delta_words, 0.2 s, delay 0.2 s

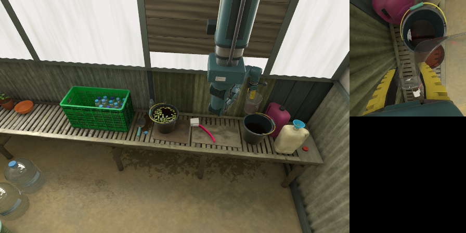R 612 1088 1275, 10 99 6, 0 6 -100, 45. Base. Camera 1520, 0 72 69, 100 0 0

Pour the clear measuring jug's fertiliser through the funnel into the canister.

R up 1 tipaway 0 close 12 B501384500
